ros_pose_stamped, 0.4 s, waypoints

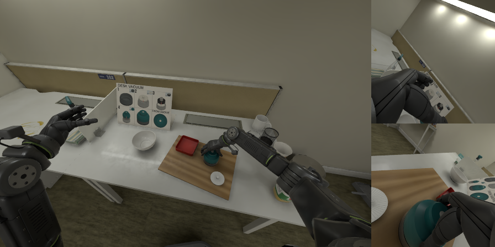R 541 -205 57, 0 -1 -100, 22 98 -1, 81, tips 13 -16 100, 18 93 102, 3 92 104, -10 88 102, -23 84 88. L 477 254 458, 67 -73 -11, -74 -68 4, 81, tips 13 10 103, 18 -89 104, 3 -89 105, -11 -90 102, -24 -88 86. Base. Camera 136 -9 718, 71 -8 -69, -11 -99 0
right_pose: {position: {x: 0.5408, y: -0.2052, z: 0.0572}, orientation: {x: -0.108, y: -0.994, z: 0.007, w: 0.001}}
right_gripper: {position: 0.0806}
right_thumb: {thumb_x: 0.0125, thumb_y: -0.0164, thumb_z: 0.1005}
right_index: {index_x: 0.0180, index_y: 0.0928, index_z: 0.1022}
right_middle: {middle_x: 0.0029, middle_y: 0.0919, middle_z: 0.1043}
right_ring: {ring_x: -0.0105, ring_y: 0.0879, ring_z: 0.1023}
right_little: {little_x: -0.0227, little_y: 0.0839, little_z: 0.0879}
left_pose: {position: {x: 0.4772, y: 0.2536, z: 0.4585}, orientation: {x: 0.688, y: -0.286, z: 0.604, w: 0.283}}
left_gripper: {position: 0.0806}
left_thumb: {thumb_x: 0.0126, thumb_y: 0.0103, thumb_z: 0.1033}
left_index: {index_x: 0.0178, index_y: -0.0890, index_z: 0.1043}
left_middle: {middle_x: 0.0033, middle_y: -0.0895, middle_z: 0.1053}
left_ring: {ring_x: -0.0106, ring_y: -0.0901, ring_z: 0.1021}
left_little: {little_x: -0.0237, little_y: -0.0879, little_z: 0.0857}
base: {forward: 0.0000, left: 0.0000, turn_left: 0.000}

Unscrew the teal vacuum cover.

right_pose: {position: {x: 0.5386, y: -0.2037, z: 0.0575}, orientation: {x: -0.571, y: -0.821, z: 0.003, w: 0.004}}
right_thumb: {thumb_x: 0.0114, thumb_y: -0.0225, thumb_z: 0.0962}
right_index: {index_x: 0.0179, index_y: 0.0994, index_z: 0.0978}
right_middle: {middle_x: 0.0029, middle_y: 0.1006, middle_z: 0.0993}
right_ring: {ring_x: -0.0105, ring_y: 0.1009, ring_z: 0.0958}
right_little: {little_x: -0.0232, little_y: 0.0968, little_z: 0.0787}
left_pose: {position: {x: 0.4763, y: 0.2532, z: 0.4588}, orientation: {x: 0.688, y: -0.287, z: 0.604, w: 0.282}}
base: {forward: -0.0001, left: 0.0000, turn_left: 0.000}
